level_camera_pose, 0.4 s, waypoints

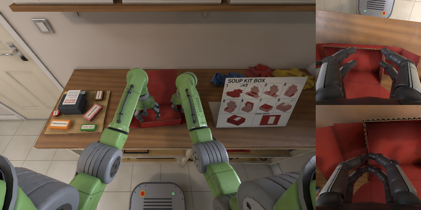R 119 674 459, -2 99 15, -99 -1 -10, 0, tips 17 -3 145, 18 6 147, -18 5 144, -18 -5 145. L -48 616 363, 13 99 -8, -99 12 -11, 59, tips 19 38 147, 18 -38 147, -18 -38 147, -18 37 147. Base. Head 0 55. Camera 748, 0 82 58, 100 0 0
R530668365498599515401499490000t500500500i500500500m500500500r500500500 L488654341513599492401512489059t500500500i500500500m500500500r500500500 B500500500 E500500

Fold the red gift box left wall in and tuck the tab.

R530673365498599512400499490000t501502500i500492497m500495500r500506499 L463649346531595502406531490055t500498500i500502500m500502500r500498500
